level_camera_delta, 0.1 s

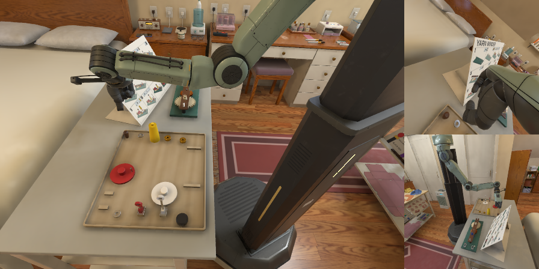R -291 469 625, 0 100 1, -17 -1 99, 12, tips 22 34 129, 24 79 130, 8 52 90, -13 48 80. Base. Camera 630, 4 70 71, 100 -5 0

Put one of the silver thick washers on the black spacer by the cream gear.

R497500490499493501501t500499500i499500500m500500500r500500500 B500500500
